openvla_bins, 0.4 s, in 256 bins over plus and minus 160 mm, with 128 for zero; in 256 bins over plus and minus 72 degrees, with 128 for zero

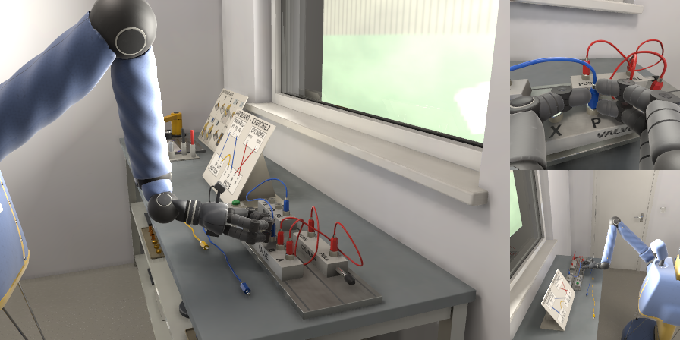R 40 137 1198, 98 18 9, 4 25 -97, 5, tips 0 -16 160, 15 10 161, -15 13 161. Base. Camera 538, -1 -96 -27

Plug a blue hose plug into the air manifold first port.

98 115 123 129 128 130 27 128 126 127 128 133 128 128 131 127 128 128 128
